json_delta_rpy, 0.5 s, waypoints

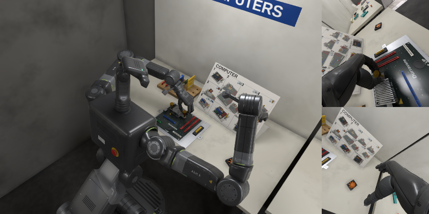R 340 -444 334, 0 0 -100, 100 0 0, 96, tips 15 -12 123, 21 106 124, 4 106 125, -13 107 122, -28 104 102. L 439 -47 67, 1 0 -100, -16 99 0, 18, tips 16 -30 124, 23 -63 125, 7 -63 124, -10 -42 56, -22 -41 51. Base. Camera -424 -666 1110, 53 49 -69, 69 -72 1

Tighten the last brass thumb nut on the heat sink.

{"right": {"position": {"x": 0.7, "y": -0.4, "z": -0.6}, "rotation": {"roll": 0.0, "pitch": 0.1, "yaw": 0.0}}, "left": {"position": {"x": 0.8, "y": -1.8, "z": -0.3}, "rotation": {"roll": -0.4, "pitch": 0.4, "yaw": -56.3}, "grip": 0.04, "thumb": {"thumb_x": -1.4, "thumb_y": -14.1, "thumb_z": -4.0}, "index": {"index_x": -0.7, "index_y": 4.8, "index_z": -1.4}, "middle": {"middle_x": -0.3, "middle_y": 3.8, "middle_z": -1.5}, "ring": {"ring_x": -1.0, "ring_y": -1.0, "ring_z": -1.0}, "little": {"little_x": 0.7, "little_y": 0.8, "little_z": 0.5}}, "base": {"forward": 0.0, "left": -0.1, "turn_left": 0.0}}
